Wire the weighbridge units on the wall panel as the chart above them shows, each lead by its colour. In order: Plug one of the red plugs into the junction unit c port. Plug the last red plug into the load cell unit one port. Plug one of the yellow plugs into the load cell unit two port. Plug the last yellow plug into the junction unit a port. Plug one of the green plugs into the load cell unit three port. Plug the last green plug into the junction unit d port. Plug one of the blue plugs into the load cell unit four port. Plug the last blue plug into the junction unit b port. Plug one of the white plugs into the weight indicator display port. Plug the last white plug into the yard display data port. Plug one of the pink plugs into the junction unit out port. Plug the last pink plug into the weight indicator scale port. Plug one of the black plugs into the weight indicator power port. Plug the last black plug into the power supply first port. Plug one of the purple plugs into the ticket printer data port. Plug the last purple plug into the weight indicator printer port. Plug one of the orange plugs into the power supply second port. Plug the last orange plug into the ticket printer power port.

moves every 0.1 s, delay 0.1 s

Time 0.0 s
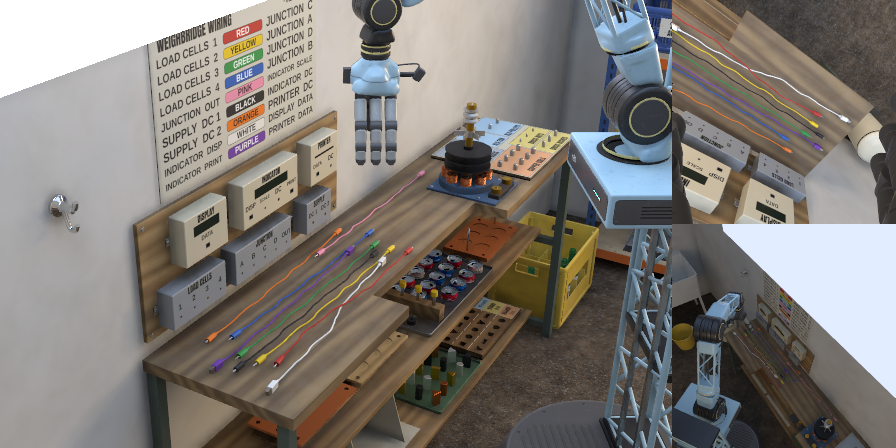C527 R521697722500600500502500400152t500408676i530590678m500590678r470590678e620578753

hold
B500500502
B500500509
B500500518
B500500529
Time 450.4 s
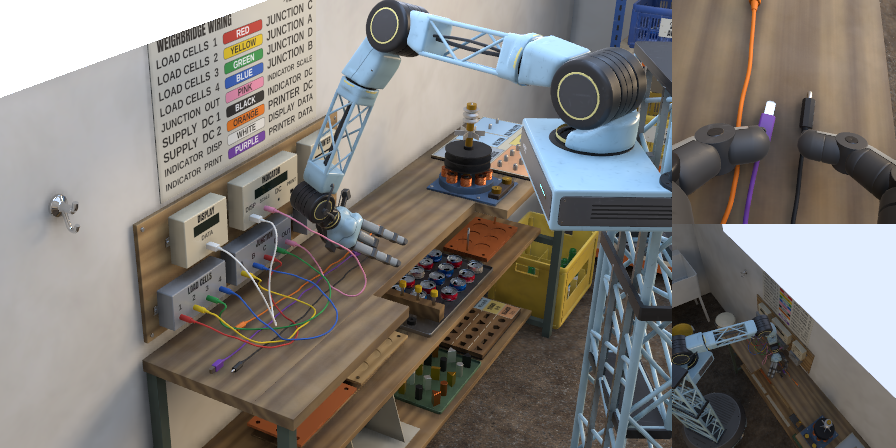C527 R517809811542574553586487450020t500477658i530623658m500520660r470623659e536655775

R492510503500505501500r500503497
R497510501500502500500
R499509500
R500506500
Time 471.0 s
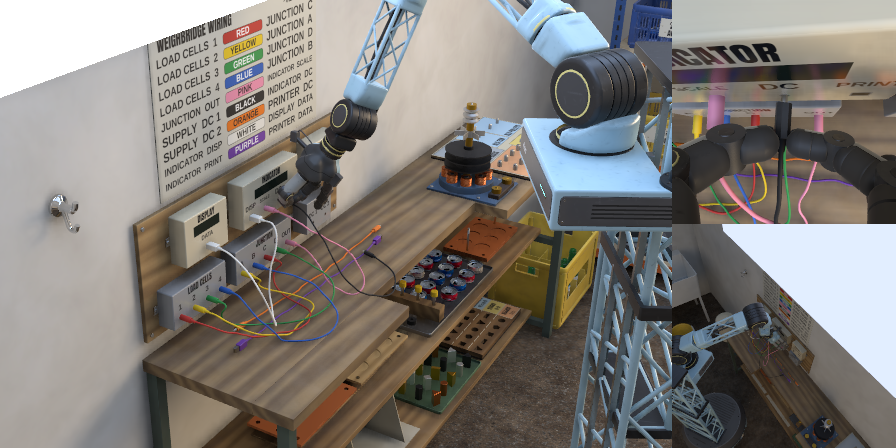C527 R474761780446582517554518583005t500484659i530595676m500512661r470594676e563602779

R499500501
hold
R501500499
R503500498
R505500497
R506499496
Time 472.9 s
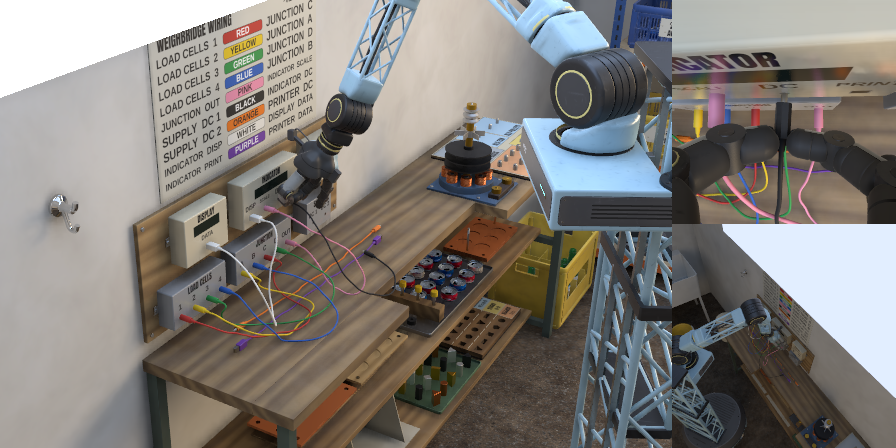C527 R474761780451586515554517582005t500484659i530595676m500512661r470594676e559598775

hold
R500500501501500502500t500517489i500501499m500474482r500501500
R500501500505501507500t500522484m500468474
R501501500508502513500m500467473
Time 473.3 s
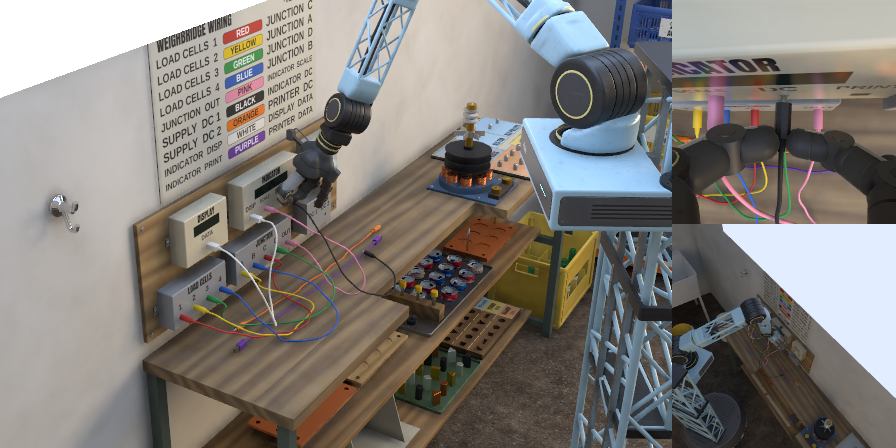C527 R474761780450586515554517582005t500484659i530595676m500512661r470595676e559598775

R501501500509502516500t500523484m500466473r500499500
R501500500510502516500i500499500
R501500500510502516500
R501501500510502516500
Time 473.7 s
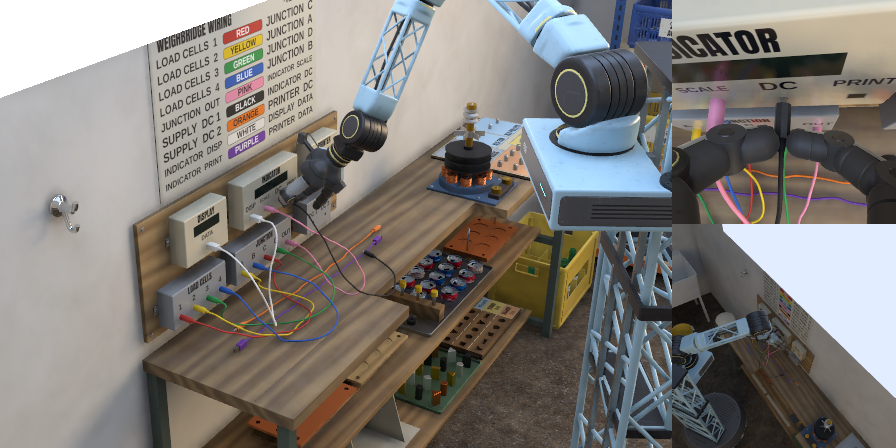C527 R474761780436573526553517583004t500484659i530595676m500512661r470594676e568610787

R501501500509502517500
R501501500510502517500
R500501500510502517500
R500502500510502516500
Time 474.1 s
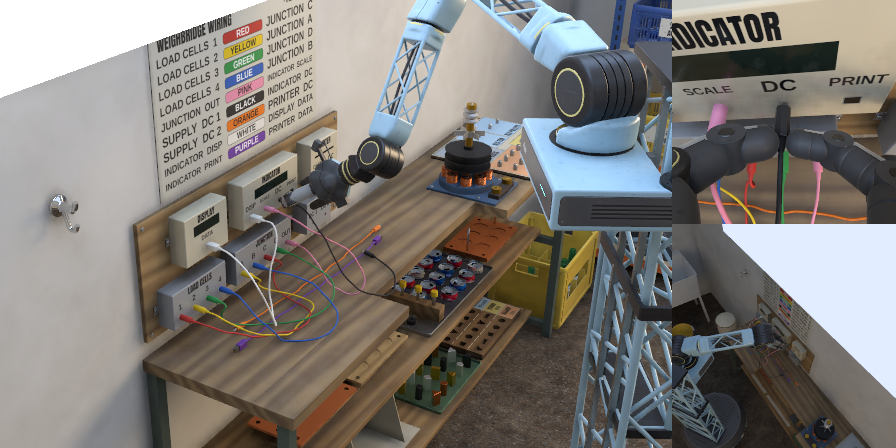C527 R475761780423553536552517584004t500484660i530594676m500512661r470594676e572626795

R500502500510502516500
R500502500509501514500e503543508
R500501500505501509500
hold
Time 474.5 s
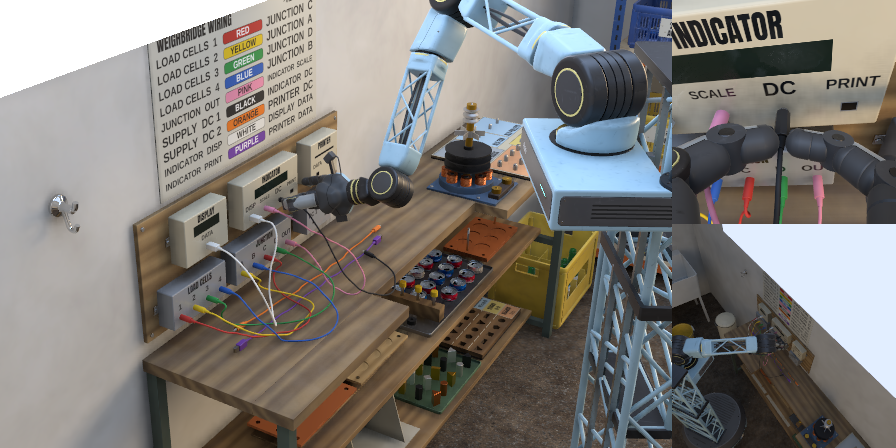C527 R475761780415531544550517585004t500484660i530594676m500511661r470594676e573644799

Rt500524482m500466473
hold
hold
hold
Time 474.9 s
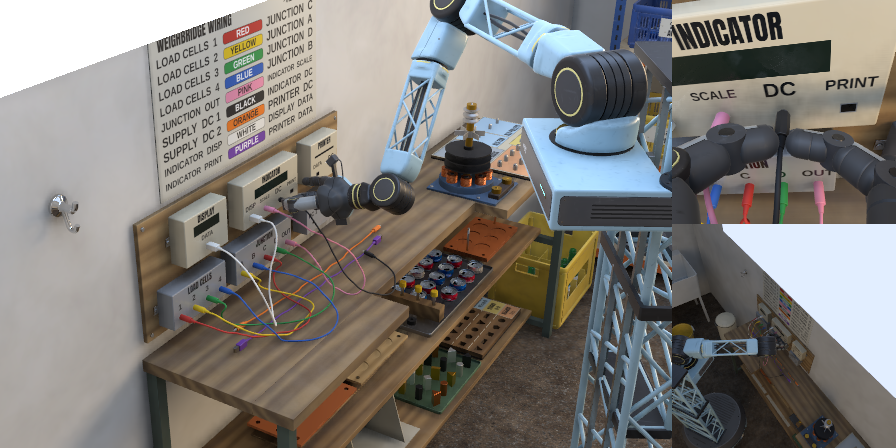C527 R475761780415527544550517585004t500484660i530594676m500511661r470594676e573647800

R499500501
R498501503
R497501504
R495500505
R493500505
